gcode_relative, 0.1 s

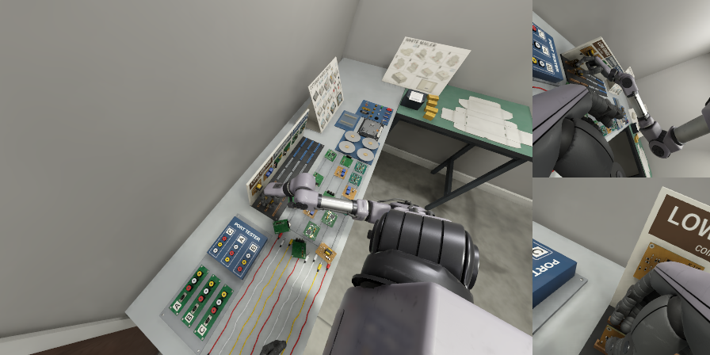R 375 -346 55, 7 28 -96, 99 8 10, 14, tips 15 32 124, 22 61 126, 5 61 125, -11 40 63, -27 38 57. L 65 53 235, -60 -77 22, -75 64 19, 96, tips 15 12 123, 26 -105 124, 5 -106 125, -16 -106 122, -40 -102 103. Base. Head -57 57. Camera 198 -59 805, 29 -46 -84, -84 -54 0

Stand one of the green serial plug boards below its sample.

T1 G91 G1 X-0.1 Y0.0 Z0.9 A0.0 B0.0 C0.0 S14.2
T1 M100 (ring) 0.2 0.0 1.4
